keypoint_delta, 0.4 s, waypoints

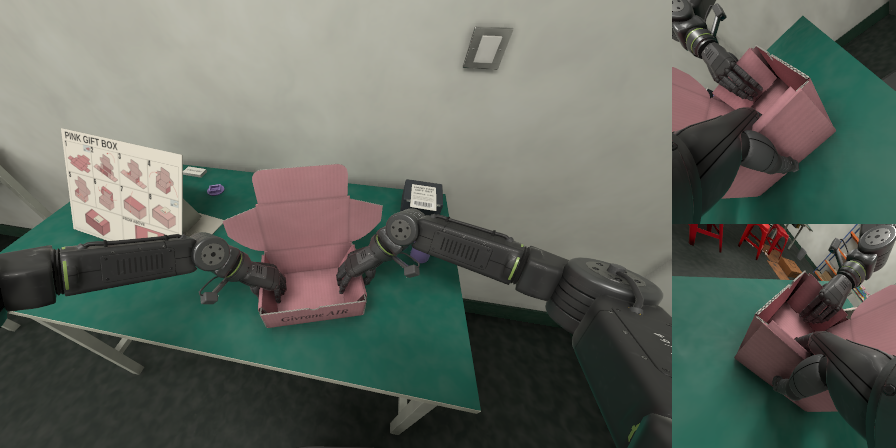R 58 564 347, 5 100 1, -99 5 -12, 37, tips 14 35 102, 23 86 105, 3 81 108, -11 87 104, -23 74 92. L -160 579 319, -4 100 1, -99 -4 -11, 21, tips 11 -26 107, 19 -59 109, 0 -58 110, -12 -56 103, -25 -53 92. Base. Camera 602, 0 71 70, 100 0 0

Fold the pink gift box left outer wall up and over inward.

R499500500472501496529498502t503507499i495488501m501482497r500492499l500502499 L502502502508500498478500495t501489498i500507499m501510497r501509497l501503499 B500500500
